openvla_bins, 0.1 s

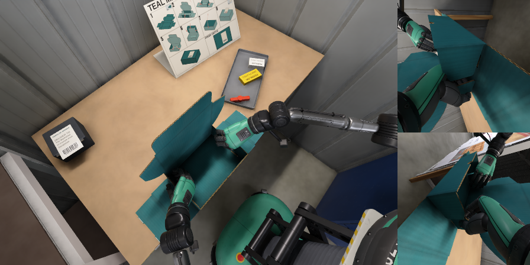R 91 26 717, -42 1 91, -70 64 -33, 0, tips 14 40 124, 20 52 125, 3 52 124, -13 53 121, -28 49 109. L -86 172 670, -58 -18 79, -70 60 -38, 25, tips 15 -27 124, 21 -67 125, 4 -67 125, -12 -68 122, -28 -70 109. Base. Camera 1504, -1 -43 -90

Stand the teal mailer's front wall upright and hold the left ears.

128 128 128 128 128 128 0 128 128 128 128 128 128 128 128 128 128 128 128 128 128 128 128 128 128 128 128 128 55 128 126 128 128 129 128 128 130 128 128 130 128 128 130 128 128 128 128
